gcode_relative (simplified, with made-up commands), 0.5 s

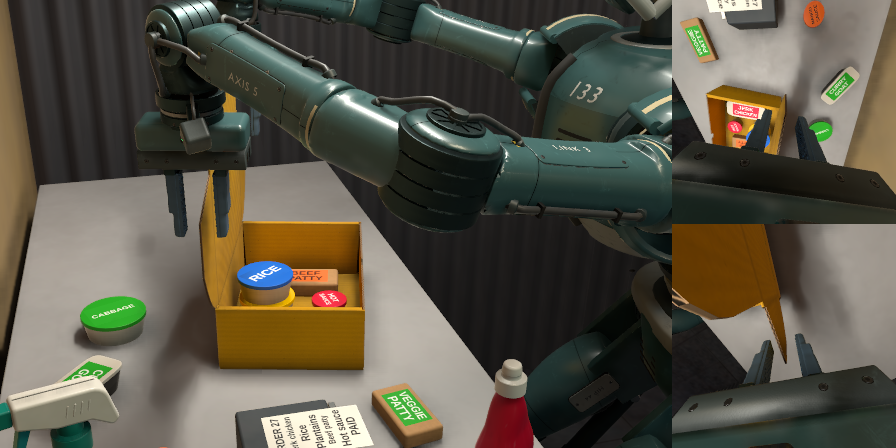R 556 -179 219, 0 5 -100, 100 0 0, 32. L 556 180 219, 0 -5 -100, 100 -2 0, 34. Base. Camera 399 991 577, 1 -91 -40, -100 -1 0

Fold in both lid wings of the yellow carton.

T1 G91 G1 X0.2 Y0.9 Z-11.4 A0.2 B0.0 C0.0 S22.0
T2 G91 G1 X0.2 Y-0.4 Z-10.8 A0.0 B0.0 C0.0 S22.0
